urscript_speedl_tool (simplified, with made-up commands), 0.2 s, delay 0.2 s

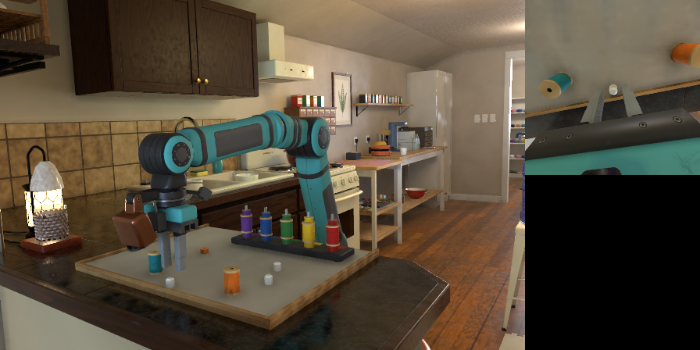R -193 278 874, 0 100 1, 80 0 -60, 32. Camera 337, 0 12 99, 100 4 0

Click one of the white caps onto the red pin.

speedl(in_tool([0.006, -0.003, -0.004, 0.00, 0.00, 0.00]), a=5)
rq_move(180)
